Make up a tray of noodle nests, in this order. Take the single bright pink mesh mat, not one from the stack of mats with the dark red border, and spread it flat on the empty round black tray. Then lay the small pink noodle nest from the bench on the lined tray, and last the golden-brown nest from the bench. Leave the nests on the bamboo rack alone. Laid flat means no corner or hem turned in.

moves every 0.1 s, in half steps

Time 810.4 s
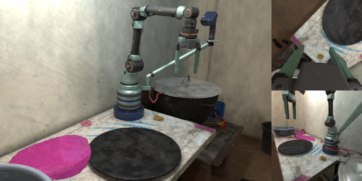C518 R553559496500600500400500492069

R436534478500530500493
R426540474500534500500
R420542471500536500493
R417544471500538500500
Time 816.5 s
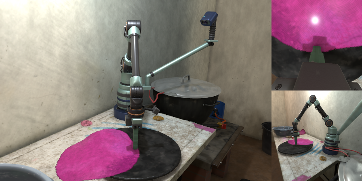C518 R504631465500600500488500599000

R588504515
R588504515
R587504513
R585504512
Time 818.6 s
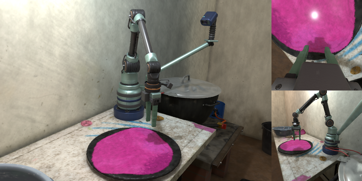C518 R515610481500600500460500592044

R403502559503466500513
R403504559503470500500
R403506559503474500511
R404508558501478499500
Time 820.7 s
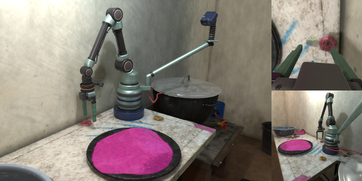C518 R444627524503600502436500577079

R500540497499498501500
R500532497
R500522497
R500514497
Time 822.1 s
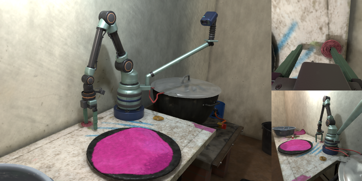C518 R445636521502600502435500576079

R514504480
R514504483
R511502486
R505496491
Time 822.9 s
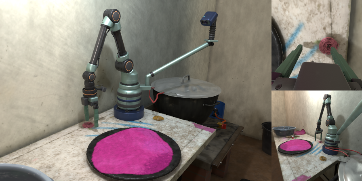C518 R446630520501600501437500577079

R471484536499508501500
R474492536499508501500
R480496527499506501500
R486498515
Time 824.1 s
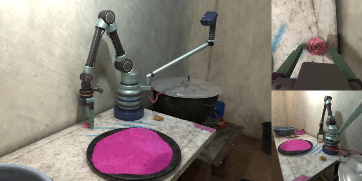C518 R441636527500600500440500580076

R500518500
R500512500
R500510500
hold
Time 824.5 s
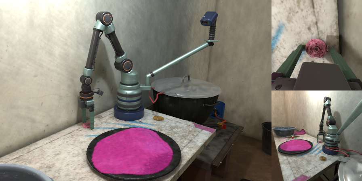C518 R441638527500600500440500580076

hold
R500502500499500501497
R500500500
hold
R500500500501500499497
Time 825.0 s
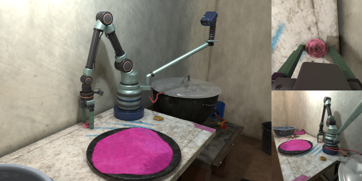C518 R441638527500600500440500580073

hold
R500500500500500500497
hold
R500500500500500500497
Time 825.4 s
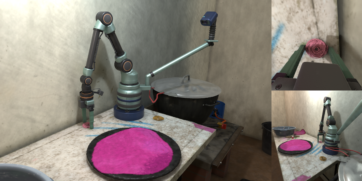C518 R441638527500600500440500580067

hold
R500500500500500500497
hold
R500500500500500500497
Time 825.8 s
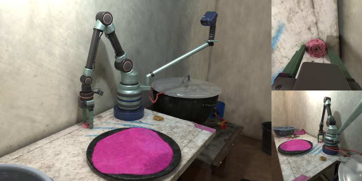C518 R441638527500600500440500580061

hold
hold
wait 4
R500498500
R500494500
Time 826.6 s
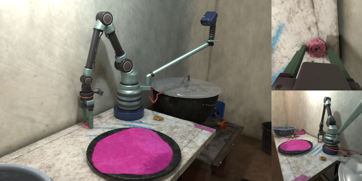C518 R441638527500600500440500580059

R500484500
R501472499
R503454497500498500500
R504438493
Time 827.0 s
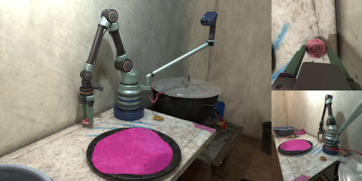C518 R441630526500600500440500580059

R507426487500494500500
R514420480500488500500
R526428464500480500500
R537442447500472500500
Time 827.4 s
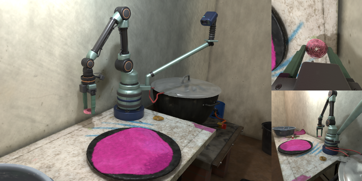C518 R445615521500600500432500573059

R545464435501466499500
R550484429501464499500
R555496425500462500500
R556500421500462500500
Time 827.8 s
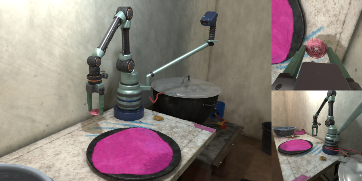C518 R456611506500600500415500553059

R557502416500462500500
R560502413500464500500
R561502412499466501500
R563502411499468501500
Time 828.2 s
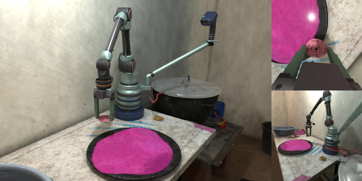C518 R469611488500600500405500530059

R563502411500470500500
R563504411500474500500
R560510413499476501500
R557518419497478500500
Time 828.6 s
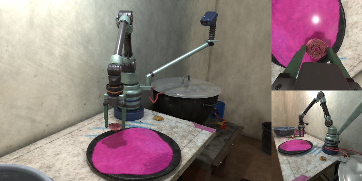C518 R481612470500600501401500512059

R545540438497484500500
R529560458500490500500
R514568477
R505564491
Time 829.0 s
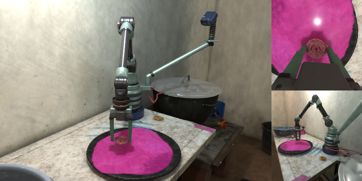C518 R487624463500600501400500506059

R501552499497500500500
R500538500
R500524500
R500514500
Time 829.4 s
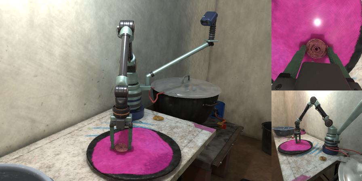C518 R487631463500600500400500506059

R500506500
hold
hold
R500500500500500500515
hold
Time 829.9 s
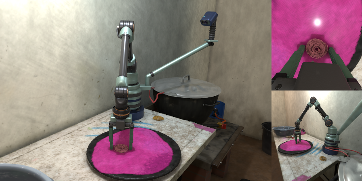C518 R487631463500600500400500506074

hold
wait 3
R500478500
R500452500
R503428506
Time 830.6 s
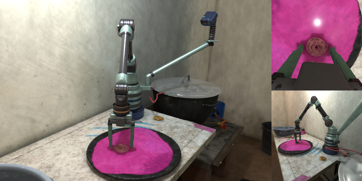C518 R487626463500600500400500506074

R509418517503498500500
R524426545507494498500
R537446571511488500503
R548472592514484500500
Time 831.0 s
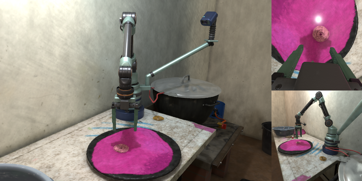C518 R491612471500600504400500502075

R552490599514482500503
R552500602514480500500
R552502602516476501500
R549506602514472502500
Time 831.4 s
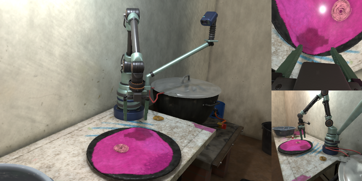C518 R503610492498599513401500487078

R548508601514470502500
R545510598513468504500
R542514592513464504500
R536516584510462504500
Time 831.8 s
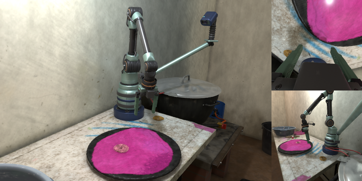C518 R514612512492598520406500465078

R532518577509462503500
R527518570509462503500
R526518563507462504500
R526520554506462503500
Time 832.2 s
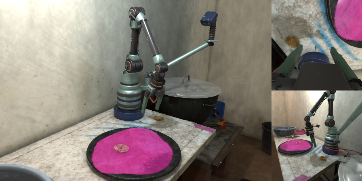C518 R521616528483596522419499441078

R527520547506462503500
R527522545506462503500
R527522545503462503500
R525522546503462503500
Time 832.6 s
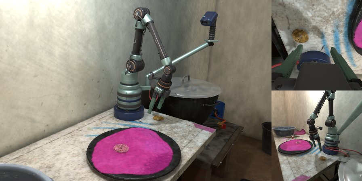C518 R528620539475595519438499421078

R522522546503462503500
R518522542503464503500
R512520536503468503500
R511516529501474501500
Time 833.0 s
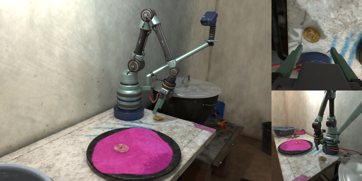C518 R532625549468594513460499408078

R509510520501482501500
R506506508500490500500
hold
hold
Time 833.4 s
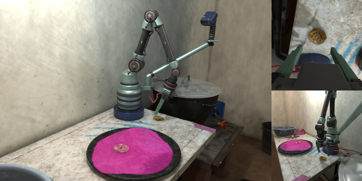C518 R533626552467594511468500405078

R500500497500500500500
R501504499
R501520499
R504538498500500497497
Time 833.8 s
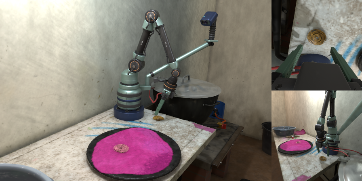C518 R534628552467594511468500405078

R504544498
R504538498
R503528500499500499500
R500518500
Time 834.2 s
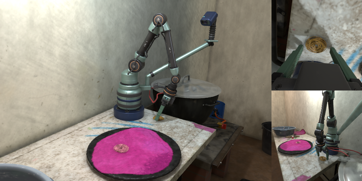C518 R534636552468594511468500405075

R500514500
R500510500
R500506500
hold
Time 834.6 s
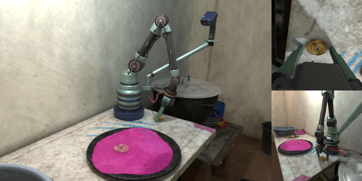C518 R534637552468594510468500405074

hold
R499502499500500500497
R499500499
hold
R499500499500500500497
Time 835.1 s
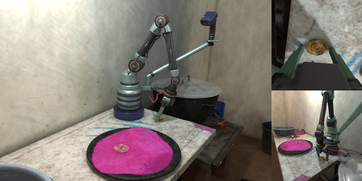C518 R534637552468594511468500405068

hold
R499500499500500500497
hold
R500500500500500500497
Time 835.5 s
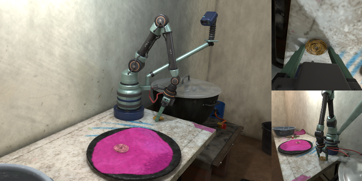C518 R534637552468594511468500405062

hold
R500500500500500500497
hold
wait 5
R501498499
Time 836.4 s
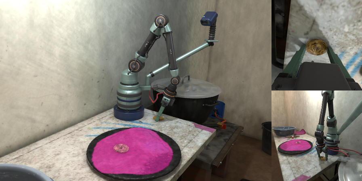C518 R534637552468594511468500405060

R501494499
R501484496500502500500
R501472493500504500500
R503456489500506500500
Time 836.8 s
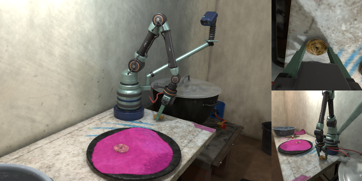C518 R534634551468594511467500406060

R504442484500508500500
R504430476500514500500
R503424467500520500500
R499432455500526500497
